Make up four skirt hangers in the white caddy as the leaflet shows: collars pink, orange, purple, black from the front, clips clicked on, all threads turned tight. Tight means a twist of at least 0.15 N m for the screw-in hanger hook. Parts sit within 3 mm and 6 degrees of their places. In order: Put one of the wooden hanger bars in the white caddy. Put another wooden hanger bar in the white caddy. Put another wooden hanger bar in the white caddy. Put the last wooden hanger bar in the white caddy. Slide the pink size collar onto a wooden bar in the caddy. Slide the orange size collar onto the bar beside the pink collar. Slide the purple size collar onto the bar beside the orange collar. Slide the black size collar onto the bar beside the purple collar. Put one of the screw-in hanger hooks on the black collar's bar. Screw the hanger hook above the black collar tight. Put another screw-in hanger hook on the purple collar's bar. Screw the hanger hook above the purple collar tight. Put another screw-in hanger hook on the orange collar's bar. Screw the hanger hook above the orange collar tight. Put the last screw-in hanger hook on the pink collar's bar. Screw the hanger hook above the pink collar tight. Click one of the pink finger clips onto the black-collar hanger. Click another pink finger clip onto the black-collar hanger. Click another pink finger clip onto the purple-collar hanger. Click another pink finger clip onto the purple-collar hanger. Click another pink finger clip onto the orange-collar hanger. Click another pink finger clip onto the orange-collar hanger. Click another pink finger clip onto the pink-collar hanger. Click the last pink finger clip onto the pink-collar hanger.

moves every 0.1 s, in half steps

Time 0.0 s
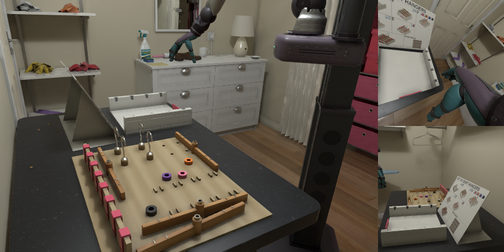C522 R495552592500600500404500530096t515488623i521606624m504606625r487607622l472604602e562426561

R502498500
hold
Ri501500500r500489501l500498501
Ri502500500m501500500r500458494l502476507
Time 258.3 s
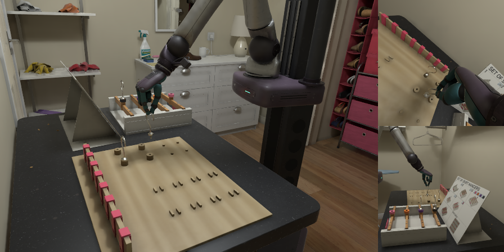C522 R469576476499600500416499446000t515540624i517554626m506544565r490539560l478540552e541452498

R496458652500458498500
R496460656500452498500
R498462658500448498500
R496464658500446500500e458512546
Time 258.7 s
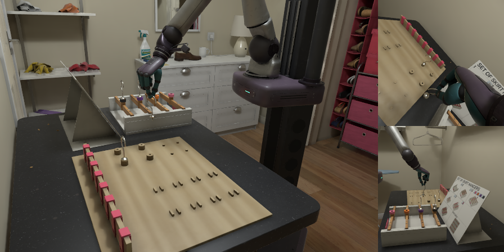C522 R468569502499600499433499426000t515540624i517554626m506544565r490539560l478540552e538450511

R496464658500444500500
R496464656500442500500
R496466658500442500500
R494468659500444500500
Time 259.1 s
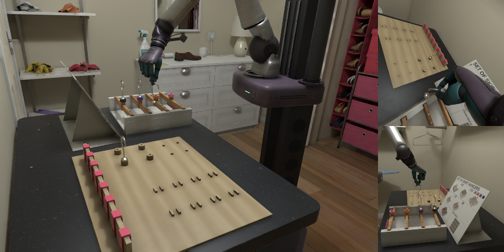C522 R467563528499600499460499408000t515540624i517554626m506544565r490539560l478540552e530453519

R494472659500448500500e429546564
R494476659500452498500
R494482657500458498500
R496494644500466500500
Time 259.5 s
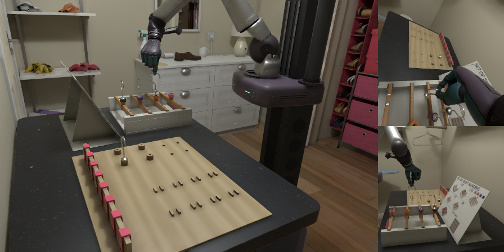C522 R465559555499600499488499401000t515540624i517554626m506544565r490539560l478540552e518461531

R497506626500474500500
R499522590e461548552
R499532554
R501528524
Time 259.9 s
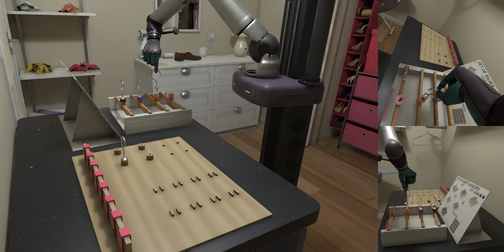C522 R464561572500600499500499400000t515540624i517554626m506544565r490539560l478540552e511470541

hold
R502504502
hold
hold
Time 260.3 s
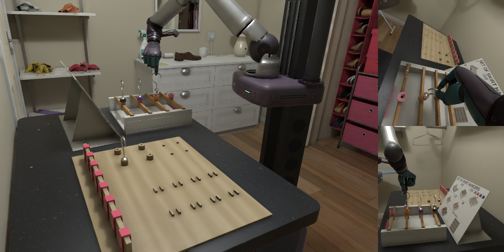C522 R464564573500600499500499400000t515540624i517554626m506544565r490539560l478540552e510471542

hold
hold
hold
R502498498
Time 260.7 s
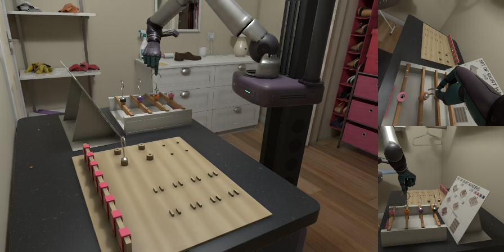C522 R464564573500600499500499400000t515540624i517554626m506544565r490539560l478540552e510471542

hold
hold
R502498498
hold
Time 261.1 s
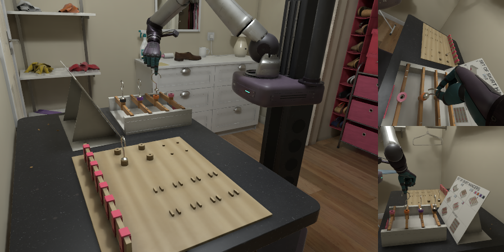C522 R464564573500600499500499400000t515540624i517554626m506544565r490539560l478540552e510471542

hold
R500502496
R498506494500502500500
R498512494
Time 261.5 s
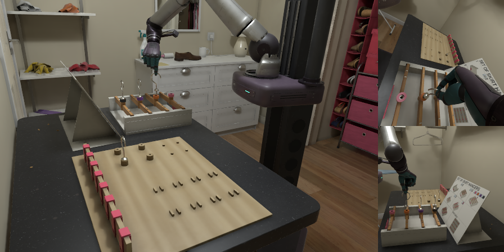C522 R464564573500600499499499400000t515540624i517554626m506544565r490539560l478540552e510471542

R500514496
R502514498
R504512500
R504510500
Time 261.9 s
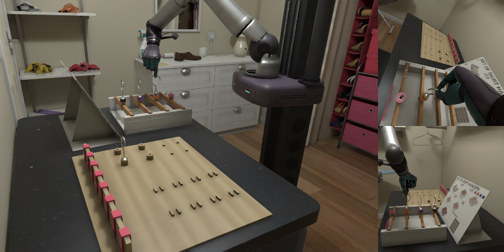C522 R464567572500600499499499400000t515540624i517554626m506544565r490539560l478540552e509472542

R502508500
R502508500
R502508500
hold
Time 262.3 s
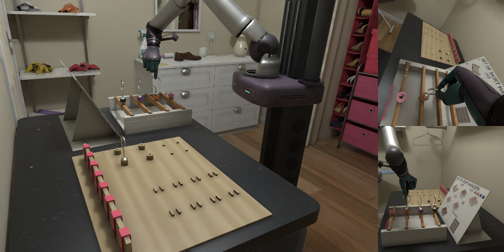C522 R464568572500600499499499400000t515540624i517554626m506544565r490539560l478540552e509473543

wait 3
Rt501504499i501496499
Rt500501500i500501500
Rt500498500i500502500
Rt500496500i499504500
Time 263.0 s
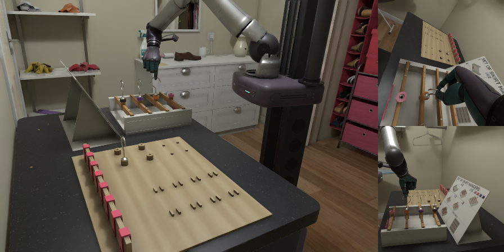C522 R464569572500600499499499400000t515538624i517555626m506544565r490539560l478540552e509473543

Rt500490500i498510500m500500502r500500502l500500502
Rm500499505r500501503l501498503
Rm500500504r500501504l500499505
Rt500498500i499502500m500501504r500501503l500500503
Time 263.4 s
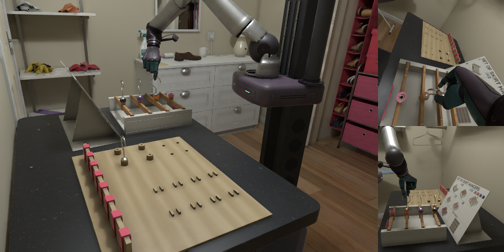C522 R464569572500600499499499400010t514529624i516565626m506543569r490540563l479539555e509473543

Rm500501503r500500502l500500502
Rr500500502l501500502
R502500500504500500500m500500502r500500501
R502502498508504500500m500500502l501500502
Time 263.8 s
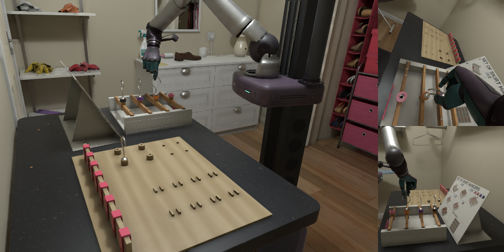C522 R464569572500600500499500400011t515528624i515565626m506544572r490540566l479539558e509473543

R502506498514508499500
R502510498524512499500l500500501
R502514498532514496500m500499501
R504518496540520494500
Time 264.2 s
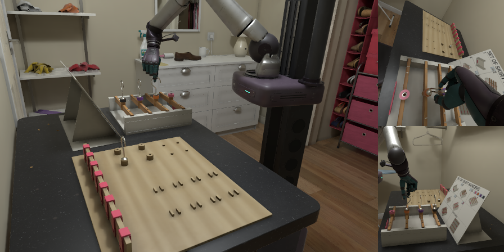C522 R464571573502599514492514401011t515528624i515565626m506544574r490540566l479539559e509471538

R502522496544522494500e504488424
R502522496546522496500e502494420
R502518498538532494500
R500508500522552497500
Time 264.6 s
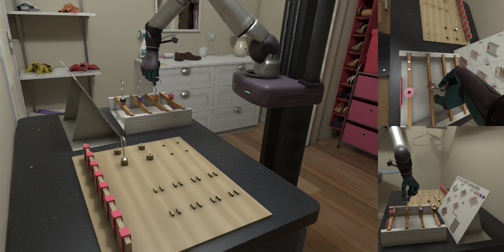C522 R464575573510593536477537410011t515528624i515565626m506543574r490540566l479539559e510469525

R500502502510582497500
R498498504502612500500e498502470
R498498502500632500500
R498498504500642500500e495510452
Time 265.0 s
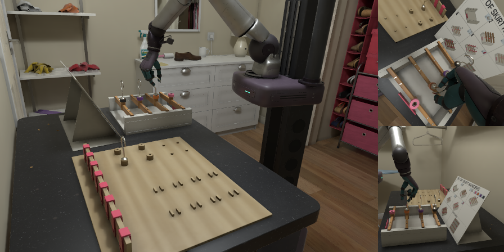C522 R464575573531592524429539442010t515528624i515565626m506543574r490540566l479539559e510469520

R500500504500646500500
R500500506502648500500e492524434
R500500506502650502500
R502498506502648502500e486544419
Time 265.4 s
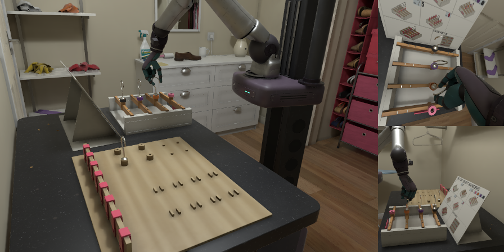C522 R465575572539592493410539517010t514528625i515564626m506543574r490540566l479539559e509472510

R504498506500648502500t501501500
R504498506500648500500e477570415
R504498506500650500500i499501500
R504500504500650500500e474588427
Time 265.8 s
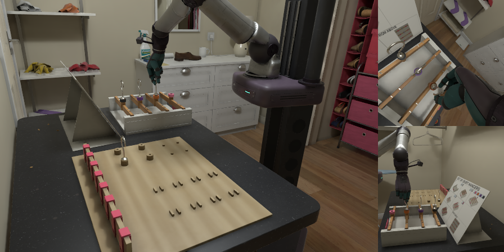C522 R464575572519592466454539580010t514529625i515564626m506543574r490540566l479539559e506482497

R506498502500648500500i499501499
R506500502500648500500i500501499e475590453
R506500502500638500500
R506500502500620498500t502500500
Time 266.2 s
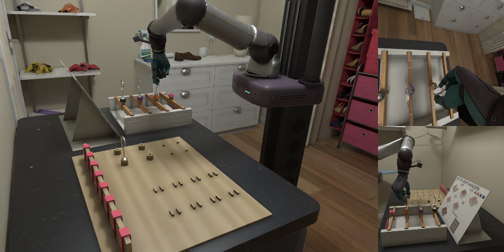C522 R464575572487592463528539587010t514529625i515565625m506543574r490540566l479539559e502496488

R504500500500570498500
R502500502500506498500t501504499i500499500e498508498
R500492502500442500500t501509498i501495499m500500498r500501498l500501499e508474504
R498478502500392500500t500508498m500500497r500500497l501500497e519442513
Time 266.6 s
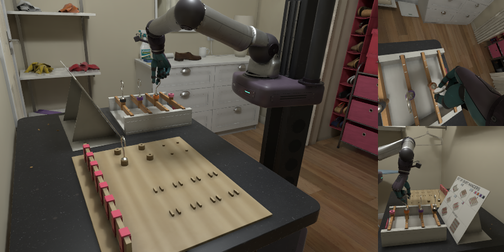C522 R464574572488592463530539587004t516534623i516562624m507543573r490541565l479539559e501499487

R496464502500364500500t500506498i501495499m500500497r500500497l501501497e529412526
R496456500500352500500t499493501i499504501m500500502r500500502l500500502e536400540
R498454500500350500500i499505502m500500502r500500502l500500502e541394554
R498452498500348502500r500500502e543398564
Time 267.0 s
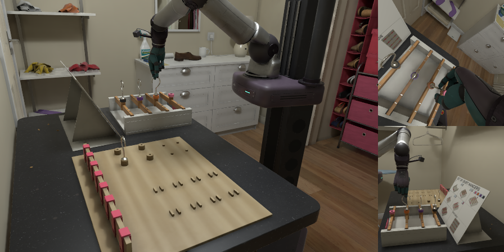C522 R464567572520592466455540580009t515530624i515565625m507543574r490540565l479539559e507483493

R498458498500348502500m500500501r500500501l500500501e542406572
R498468496500346502500e538422576
R500482496502346502500e530438578
R502490496500348502500e522454577
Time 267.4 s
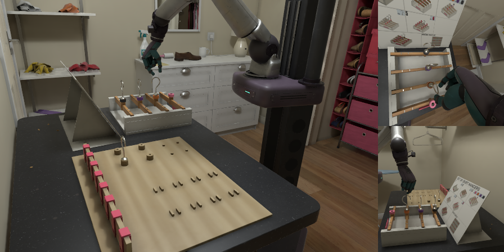C522 R465562572539592494409540514011t515528624i515565626m507543574r490540566l479539560e513469506

R502496496500348502500e516466571
R504498496500348500500
R504506496500348500500e503488558
R506518496500348500500
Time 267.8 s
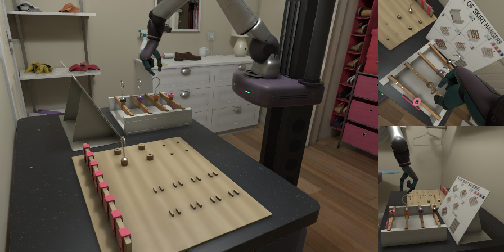C522 R465563573530592527432540439011t515528624i515565626m507543574r490540566l479539560e515464517

R506536498498358500500e484510543
R504552500498378500500e478520533
R504552500498412500500e475522523
R504534500498450500500e485516513
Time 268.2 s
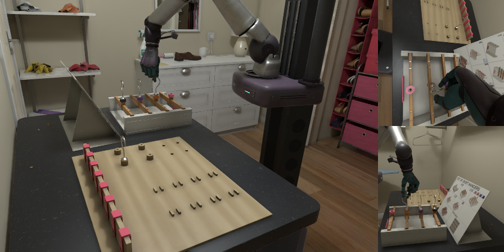C522 R464571573507592539484540409011t515528624i515565626m507543574r490540566l479539560e512467523

hold
hold
R502500500
hold
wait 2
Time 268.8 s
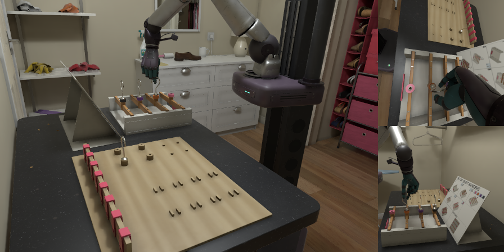C522 R464572573505592539489539409011t515528624i515565626m507543574r490540566l479539560e512468524

R500510500500530502500
R500520502500562502500
R498520502500600500500e489510483
R498512502500626500500e492510470
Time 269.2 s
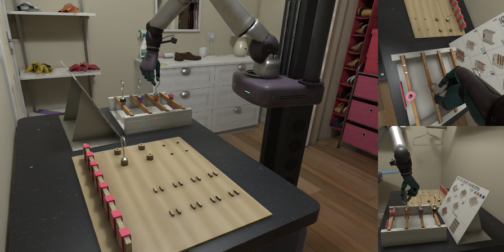C522 R464575573519592534456539419011t515528624i515565626m507543574r490540566l479539560e511468523

R498502504500644500500e496508456
R500500504500650500500
R500498504500652500500e495514440
R500498504502652500500t501501501
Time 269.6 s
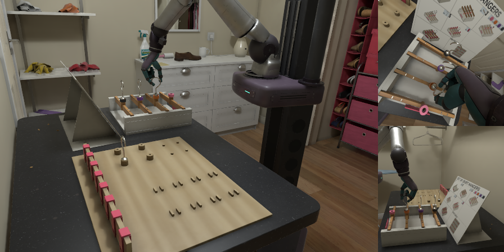C522 R465575573539592507410540482011t514528624i515565626m507543574r490540566l479539560e510470516

R500498504502652502500e488534421
R502498506502652502500t502501500
R504498506502652502500e479562413
R504498506500652500500t502501500
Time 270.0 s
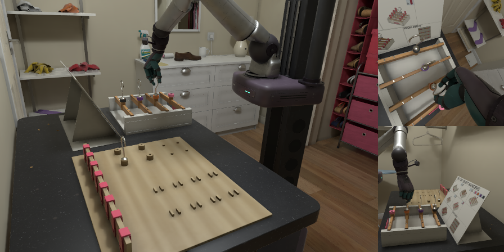C522 R465575572530592475429539558011t515529625i515565626m507543574r490540566l479539560e508477503

R504500504500652500500t501501500e476586419
R504498504500652500500i499499500
R506498502502652500500i499499499e477592441
R506498502502650500500
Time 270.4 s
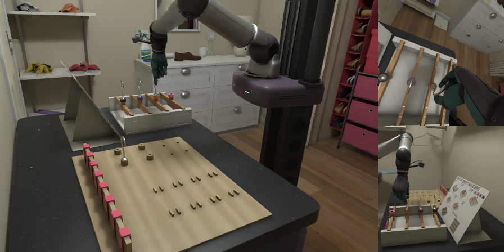C522 R464575572500592461500539592010t515529625i515565625m507543574r490540566l479539560e504491491

R506500500500634500500e479574473
R506500502500604500500
R504500502500540500500t500501499
R500498502500474500500
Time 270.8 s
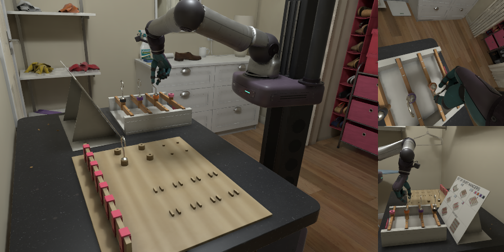C522 R464575572481592466544539581009t515529624i515564625m507543574r490540566l479539560e501500487

R498484502500414500500e515454511
R496470502500376500500e523428521
R496460502500356500500t500499501i500501501e532408534
R498456500500350500500e537398548
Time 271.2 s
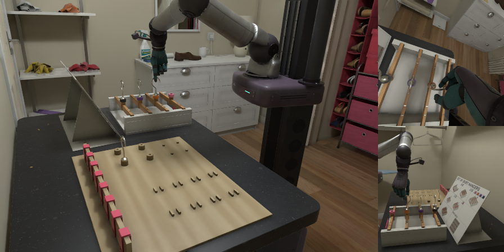C522 R464570572507592461482539590010t515529624i515565625m507543574r490540566l479539560e504490490

R498454500500348500500e541396560
R498454498502348500500e544402568
R498462498502348500500e542414576
R500474496500348502500e536428578
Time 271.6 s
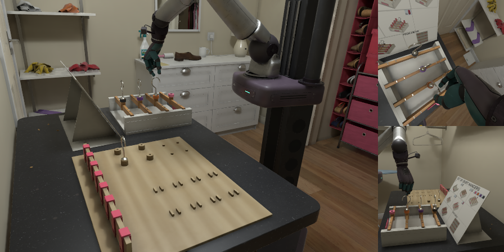C522 R464563572535592481419540544010t515529625i515565626m507543574r490540566l479539560e511473501

R500486496500346502500e526446579
R502494496500346502500e518460575
R502496496500346502500
R504500496500348500500
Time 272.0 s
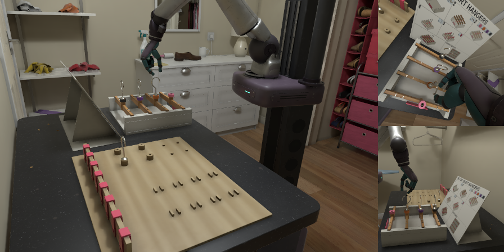C522 R465562573536592516415540464010t515529625i515565626m507543574r490540566l479539560e515465514

R506512496500348500500e499496554
R506526496498352500500e488508545
R506546498498368500500e478518535
R504558500498398500500e474522529
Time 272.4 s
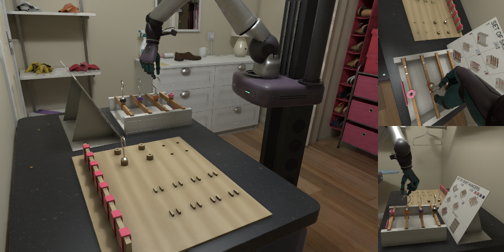C522 R464567573513592537469540413010t515529625i515565626m507543574r490540566l479539560e514465522

R502556500498462502500e477522515
R500546500500526500500e480520501
R500526502500586500500e487514487
R498512502500624500500e493510472
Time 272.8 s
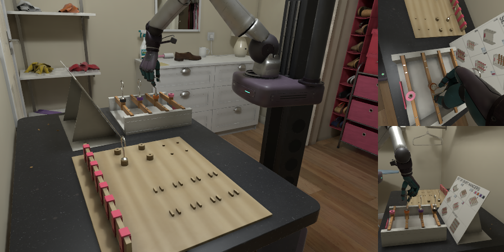C522 R464575573519592534456540419010t515529625i515565626m507543574r490540566l479539560e510468523

R498502504500644502500e498506460
R498500504500650502500
R500500506500652502500t500500499e495514442
R500500506500652500500
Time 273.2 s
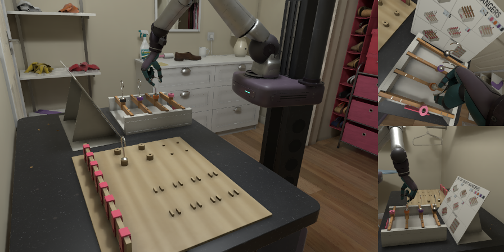C522 R465575573539592507410539482010t514529624i515565626m507543574r490540566l479539560e510470516

R502500506502652500500e486536423
R502498506502652500500t501500500i499500499
R504498506502652500500e479562411
R504498504500652500500m499501500
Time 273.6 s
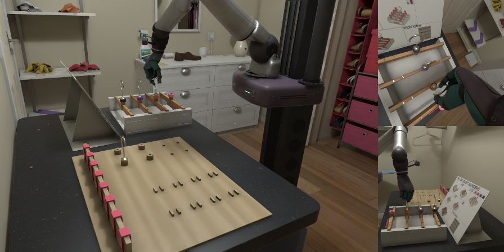C522 R465575572531592475429540558010t514528624i515564625m507543575r490540566l479539560e508476503

R504500504500652500500e476584417
R506498504502652500500
R506500504502654500500e475594439
R506498502502650500500i499501501
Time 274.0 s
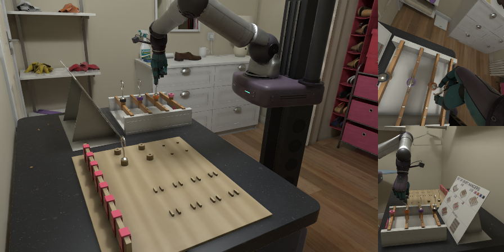C522 R464575572500592461501539592011t514528624i515564625m506544574r490540566l479539560e504490491

R506500500500632500500t502501501e479574473
R506500500500602500500
R504500502500540500500
R500498502500476500500t501501500
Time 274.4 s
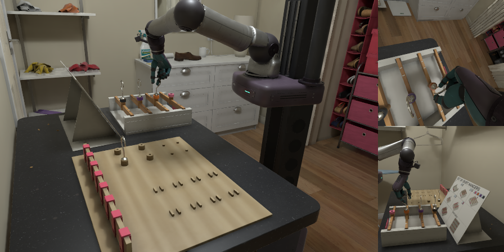C522 R464575572481592466544539581011t516529625i515565626m506544574r490540566l479539560e501500487

R498486502498414500500m500499500e515454511
R496472502498376500500t500500499e523428523
R496458502500356500500t499500500i500499500e532408534
R496454500502350500500t499499500e539396548
